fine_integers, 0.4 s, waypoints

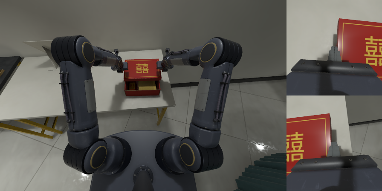R 658 -142 131, 50 7 -86, 6 -100 -5, 0. L 648 159 131, 50 -4 -86, 1 -100 5, 0. Base. Head 0 60. Camera 40 0 779, 50 0 -87, 0 -100 0
65831,-14204,13096,-29706,-654,-7936,0,64782,15887,13110,29893,325,8027,0,0,0,0,3,10448

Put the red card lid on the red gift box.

65817,-13779,13085,-29599,-708,-7907,272,64859,15484,13164,29792,253,8029,502,-563,-1,0,3,10437
